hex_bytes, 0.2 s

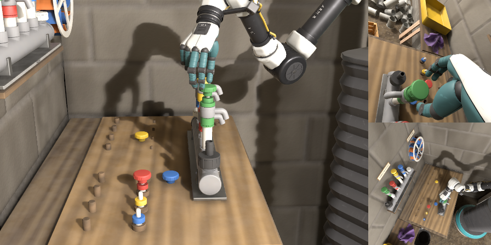R 48 276 1095, -1 100 -3, -41 -4 -91, 54, tips 15 12 124, 24 81 125, 6 81 125, -10 41 64, -22 40 58. Base. Camera 552, 0 33 94, 100 0 0

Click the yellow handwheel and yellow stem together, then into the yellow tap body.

66D7C08698197F08AA6FC800800800800800800800800800800800800800800800800800800
